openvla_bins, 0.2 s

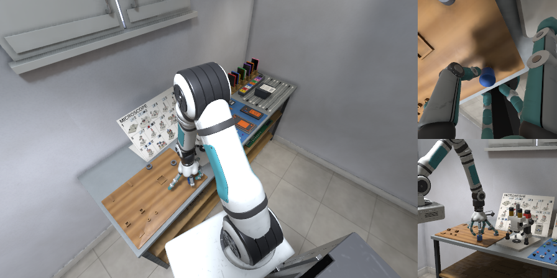R -99 205 929, 0 66 75, 79 46 -40, 50, tips 0 -33 147, 112 -36 130, 19 27 147, -19 26 147, -113 -36 129. Base. Camera 904, 0 -66 -75

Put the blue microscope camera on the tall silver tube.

128 135 136 128 128 128 80 128 128 128 128 128 128 128 128 128 128 128 128 128 128 128 128 128 128
